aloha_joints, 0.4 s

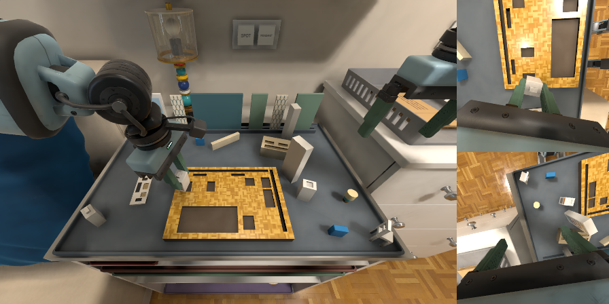R joints 143 58 -84 104 -73 110 -131, 474 -320 200, 0 0 -100, 0 100 0, 110. L joints -26 145 65 117 -68 65 -33, 449 112 82, 2 -16 -99, -96 26 -6, 29. Torso joints 319. Base. Head 0 45. Camera 223 0 392, 71 0 -71, 0 -100 0
[-0.452, 2.525, 1.137, 2.039, -1.184, 1.141, -0.571, 0.27, 2.504, 1.013, -1.466, 1.814, -1.273, 1.916, -2.278, 1.00, 0.319, 0.000, 0.000, 0.000, 0.000, 0.787]

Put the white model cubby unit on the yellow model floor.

[-0.503, 2.535, 1.179, 2.037, -1.276, 1.157, -0.263, 0.24, 2.506, 1.013, -1.464, 1.814, -1.272, 1.918, -2.278, 1.00, 0.318, 0.000, 0.000, 0.000, 0.000, 0.786]
